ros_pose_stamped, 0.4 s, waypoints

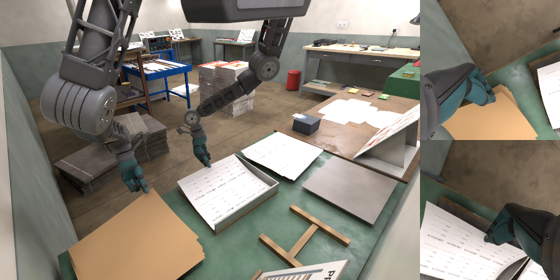R 157 32 887, -83 5 -56, 55 -14 -83, 0, tips 15 38 125, 17 51 126, 6 44 66, -10 42 59. L 170 315 911, -82 -7 -57, -56 -12 82, 0, tips 15 -38 125, 17 -50 125, 6 -43 71, -10 -40 63. Base. Camera -438 484 1465, 67 -53 -51, -64 -77 -4
right_pose: {position: {x: 0.1566, y: 0.0319, z: 0.8875}, orientation: {x: -0.674, y: -0.570, z: 0.339, w: 0.325}}
right_gripper: {position: 0.0000}
right_thumb: {thumb_x: 0.0151, thumb_y: 0.0380, thumb_z: 0.1254}
right_index: {index_x: 0.0166, index_y: 0.0514, index_z: 0.1256}
right_middle: {middle_x: 0.0061, middle_y: 0.0442, middle_z: 0.0660}
right_ring: {ring_x: -0.0102, ring_y: 0.0420, ring_z: 0.0587}
left_pose: {position: {x: 0.1704, y: 0.3152, z: 0.9112}, orientation: {x: 0.674, y: -0.574, z: -0.327, w: 0.330}}
left_gripper: {position: 0.0000}
left_thumb: {thumb_x: 0.0151, thumb_y: -0.0379, thumb_z: 0.1249}
left_index: {index_x: 0.0168, index_y: -0.0501, index_z: 0.1252}
left_middle: {middle_x: 0.0061, middle_y: -0.0434, middle_z: 0.0708}
left_ring: {ring_x: -0.0100, ring_y: -0.0403, ring_z: 0.0627}
base: {forward: 0.0000, left: 0.0000, turn_left: 0.000}

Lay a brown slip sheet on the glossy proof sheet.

right_pose: {position: {x: 0.1560, y: 0.0299, z: 0.8688}, orientation: {x: -0.676, y: -0.570, z: 0.336, w: 0.323}}
right_thumb: {thumb_x: 0.0151, thumb_y: 0.0462, thumb_z: 0.1227}
right_index: {index_x: 0.0176, index_y: 0.0441, index_z: 0.1231}
right_middle: {middle_x: 0.0061, middle_y: 0.0442, middle_z: 0.0659}
right_ring: {ring_x: -0.0102, ring_y: 0.0413, ring_z: 0.0589}
left_pose: {position: {x: 0.1790, y: 0.3154, z: 0.9121}, orientation: {x: 0.673, y: -0.574, z: -0.328, w: 0.331}}
left_thumb: {thumb_x: 0.0158, thumb_y: -0.0457, thumb_z: 0.1227}
left_index: {index_x: 0.0179, index_y: -0.0438, index_z: 0.1231}
left_middle: {middle_x: 0.0061, middle_y: -0.0444, middle_z: 0.0667}
left_ring: {ring_x: -0.0100, ring_y: -0.0413, ring_z: 0.0596}
